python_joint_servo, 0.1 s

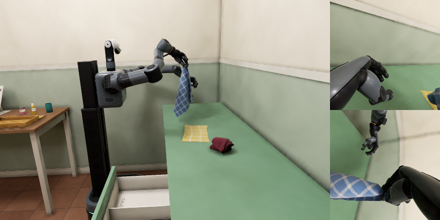R joints 91 45 -51 109 56 -89 10, 592 2 1222, 55 -37 -75, 58 82 2, 0, tips 16 40 124, 24 50 125, 6 47 124, -14 43 56. L joints 63 80 -56 94 120 -38 31, 676 229 1036, -1 -76 -65, -100 2 0, 32, tips 17 -22 123, 26 -71 125, 6 -70 124, -13 -41 66. Torso joints 590. Base. Camera 366 -1622 1338, 4 96 -26, 100 -5 -4
right.servo_j([1.591, 0.784, -0.888, 1.905, 0.985, -1.553, 0.172])
right.gripper.move(0.000)
right.move_thumb(0.016, 0.040, 0.124)
right.move_index(0.024, 0.050, 0.125)
right.move_middle(0.006, 0.047, 0.124)
right.move_ring(-0.014, 0.043, 0.056)
left.servo_j([1.092, 1.399, -0.974, 1.633, 2.100, -0.659, 0.548])
left.gripper.move(0.032)
left.move_thumb(0.017, -0.022, 0.123)
left.move_index(0.026, -0.071, 0.125)
left.move_middle(0.006, -0.070, 0.124)
left.move_ring(-0.013, -0.041, 0.066)
torso.move(0.590)
base.move(0.000, 0.000, 0.000)

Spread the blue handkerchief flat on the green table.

right.servo_j([1.554, 0.825, -0.909, 1.980, 0.892, -1.462, 0.098])
right.move_thumb(0.020, 0.064, 0.115)
right.move_index(0.023, 0.038, 0.120)
right.move_middle(0.006, 0.037, 0.119)
right.move_ring(-0.013, 0.043, 0.056)
left.servo_j([1.092, 1.399, -0.975, 1.634, 2.099, -0.659, 0.550])
left.gripper.move(0.031)
left.move_index(0.026, -0.070, 0.124)
left.move_middle(0.006, -0.071, 0.124)
